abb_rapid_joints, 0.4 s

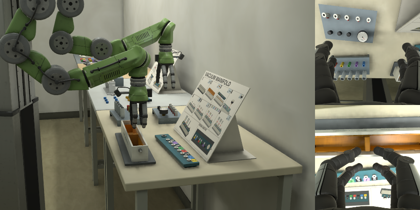R joints -23 -29 65 73 127 140 43, 400 -62 953, 0 1 -100, -27 96 1, 22, tips 18 -19 146, 18 19 146, -18 18 146, -18 -18 146. L joints 16 -16 84 45 120 148 -149, 484 314 1042, 0 0 -100, 31 -95 0, 126, tips 18 74 147, 18 -74 147, -18 -74 147, -18 74 147. Torso joints 815. Base. Camera 576 -1543 1384, -7 97 -23, 100 7 0
T_ROB_R: MoveAbsJ [-22.7,-29.4,65.3,73.0,126.5,139.9,43.5], vmax, fine, tool0;
T_ROB_R: g_MoveTo 22.2;
T_ROB_R: Set_thumb [18.4,-18.9,146.3];
T_ROB_R: Set_index [18.4,19.3,146.5];
T_ROB_R: Set_middle [-18.4,18.3,146.3];
T_ROB_R: Set_ring [-18.4,-18.3,146.3];
T_ROB_L: MoveAbsJ [16.1,-15.9,83.8,44.9,119.6,148.3,-148.7], vmax, fine, tool0;
T_ROB_L: g_MoveTo 126.1;
T_ROB_L: Set_thumb [18.4,74.0,146.6];
T_ROB_L: Set_index [18.4,-74.1,146.5];
T_ROB_L: Set_middle [-18.4,-74.1,146.5];
T_ROB_L: Set_ring [-18.4,74.1,146.5];
Set_torso [815.1];
Set_base [0.0,0.0,0.0];

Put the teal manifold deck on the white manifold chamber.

T_ROB_R: MoveAbsJ [-22.8,-30.5,70.1,71.4,122.9,144.6,40.0], vmax, fine, tool0;
T_ROB_R: g_MoveTo 22.4;
T_ROB_R: Set_thumb [18.4,-19.0,146.3];
T_ROB_R: Set_index [18.4,19.7,146.2];
T_ROB_R: Set_middle [-18.4,18.0,146.5];
T_ROB_R: Set_ring [-18.4,-18.0,146.5];
